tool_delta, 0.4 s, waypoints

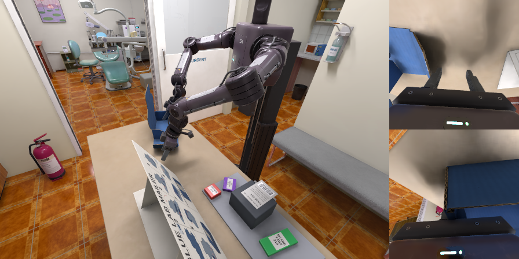R -191 613 1022, -51 86 -6, 12 0 -99, 9. L -140 596 649, -38 92 -5, 13 0 -99, 60. Base. Camera 635, 1 57 82, 100 -2 0

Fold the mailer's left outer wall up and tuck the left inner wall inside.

R505499506500498500492 L490448476500495500501 B500500500
